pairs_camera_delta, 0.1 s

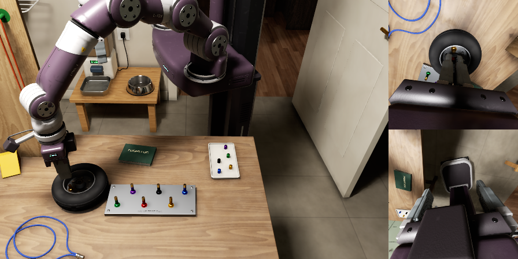R -305 -250 1067, -2 76 65, -36 -61 70, 94. L -334 109 856, -1 75 66, -28 -63 72, 9. Base. Camera 747, 2 -76 -65

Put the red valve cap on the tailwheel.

R: position x=+0 y=+0 z=+0 | L: position x=-2 y=+1 z=+1 rotation rx=+0.2 ry=-5.6 rz=-4.7 grip=-3 | base forward=+0 left=+0 turn_left=+0.0
